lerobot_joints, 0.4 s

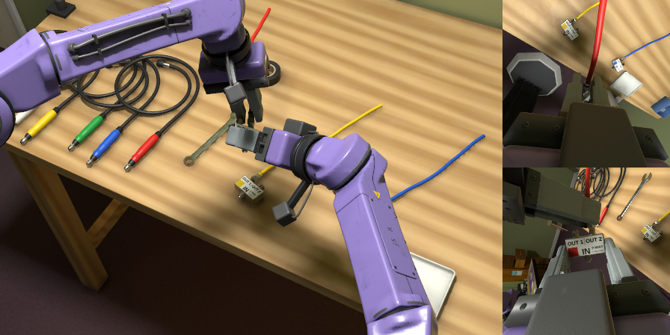R joints 107 32 76 82 148 50 152, 575 46 1053, 5 91 -41, 61 -35 -71, 54. L joints 138 -2 25 56 16 -92 85, 617 80 1061, 9 -11 -99, 59 -80 15, 17. Torso joints 661. Camera 91 -438 1865, 43 44 -79, 63 -77 -8
{"right_j1.pos": 107.3, "right_j2.pos": 31.7, "right_j3.pos": 76.0, "right_j4.pos": 82.3, "right_j5.pos": 148.2, "right_j6.pos": 50.3, "right_j7.pos": 152.2, "right_grip.pos": 57, "left_j1.pos": 138.0, "left_j2.pos": -2.0, "left_j3.pos": 25.3, "left_j4.pos": 56.4, "left_j5.pos": 16.0, "left_j6.pos": -91.6, "left_j7.pos": 85.0, "left_grip.pos": 18, "t1.pos": 661.1}

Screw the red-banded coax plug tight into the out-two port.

{"right_j1.pos": 107.2, "right_j2.pos": 31.8, "right_j3.pos": 76.0, "right_j4.pos": 82.4, "right_j5.pos": 148.2, "right_j6.pos": 50.3, "right_j7.pos": 152.1, "right_grip.pos": 47, "left_j1.pos": 136.8, "left_j2.pos": -3.3, "left_j3.pos": 25.1, "left_j4.pos": 54.1, "left_j5.pos": 16.9, "left_j6.pos": -94.9, "left_j7.pos": 86.7, "left_grip.pos": 18, "t1.pos": 661.1}
